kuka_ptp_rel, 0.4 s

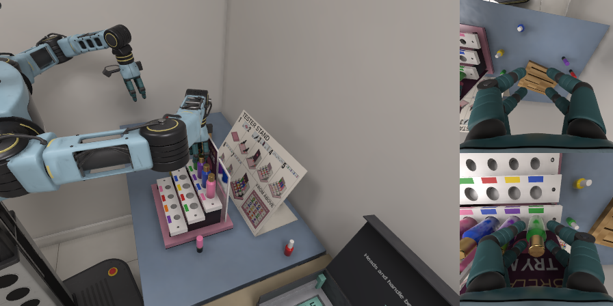R joints 95 27 -102 81 96 -81 -23, 535 -113 191, 0 1 -100, 25 97 1, 31, tips 18 -24 131, 19 23 131, -19 24 131, -19 -24 131. L joints 88 58 -71 115 90 -100 -39, 453 220 311, 15 -2 -99, 10 100 0, 30, tips 18 23 131, 19 -23 131, -19 -23 131, -19 23 131. Torso joints 811. Base. Camera 168 -742 767, 50 61 -61, 80 -59 7

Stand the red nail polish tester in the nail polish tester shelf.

R: PTP_REL {A1 6.37, A2 6.01, A3 1.35, A4 8.31, A5 1.67, A6 -4.13, A7 3.19}
R: GRIP(25.0)
R: SET_thumb({thumb_x 0.1, thumb_y 2.2, thumb_z -0.6})
R: SET_index({index_x 0.0, index_y -0.7, index_z -0.6})
R: SET_middle({middle_x 0.0, middle_y -1.2, middle_z -0.1})
R: SET_ring({ring_x 0.0, ring_y 1.1, ring_z 0.1})
L: PTP_REL {A1 -0.09, A2 0.02, A3 -0.06, A4 0.14, A5 -0.10, A6 0.10, A7 0.10}
L: GRIP(30.3)
SET_torso({t1 1.1})
